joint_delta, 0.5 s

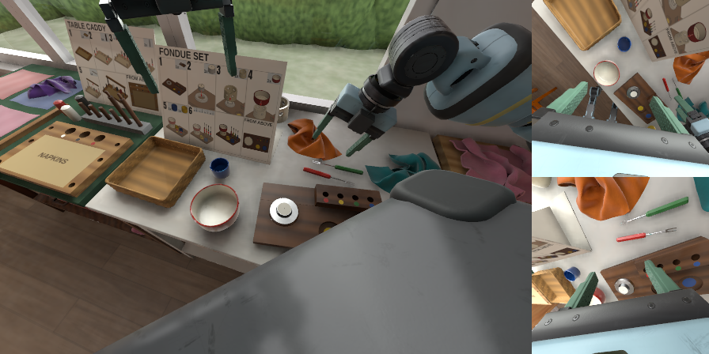R joints 87 78 -43 131 93 -88 98, 411 -322 169, 21 21 -96, -71 -64 -30, 83. L joints 140 -3 -74 63 -77 111 -108, 496 -56 345, 0 0 -100, 0 -100 0, 110. Torso joints 371. Base. Head -26 54. Camera 192 -32 472, 52 -25 -81, -43 -90 0

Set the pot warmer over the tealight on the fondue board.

R491515509447495518652503 B500500500 E500500
